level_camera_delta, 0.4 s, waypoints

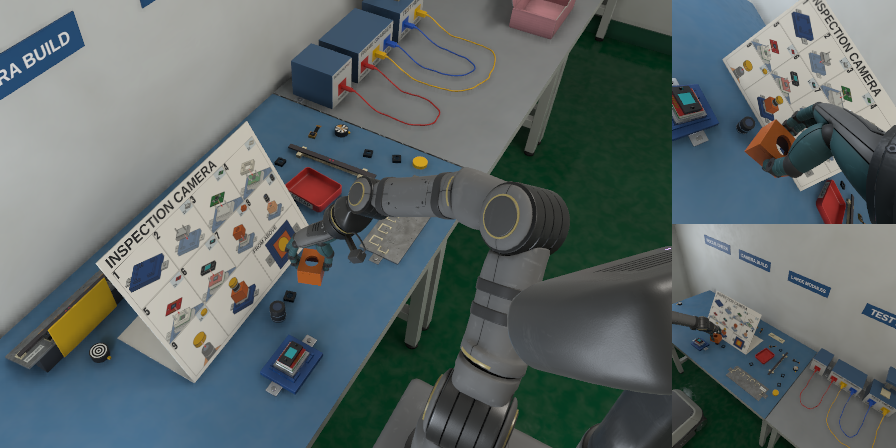R -47 955 750, 0 100 0, -98 0 20, 39, tips 12 12 104, 18 63 105, 3 64 105. Base. Camera 1092, 0 75 67, 100 0 0

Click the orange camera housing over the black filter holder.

R500500500500500500486t501521495i500486497m500491498 B469552500
